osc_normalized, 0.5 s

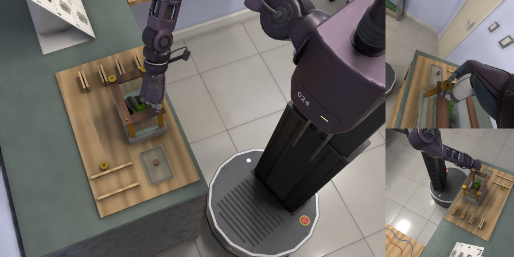R 297 -337 1045, -1 0 -100, 74 67 -1, 10, tips 12 24 104, 12 56 105, 6 37 53, -9 36 48, -19 35 43. Base. Camera 590 125 2066, -28 -31 -91, -77 64 2

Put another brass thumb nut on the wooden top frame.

[-0.004, 0.010, -0.011, 0.005, 0.002, -0.349, 1.00, 0.000, 0.000, 0.000, 0.000, 0.000, 0.000, 0.000, 0.000, 0.000, 0.000, 0.000, 0.000, 0.000, 0.000, 0.000, 0.000, 0.000, 0.000]
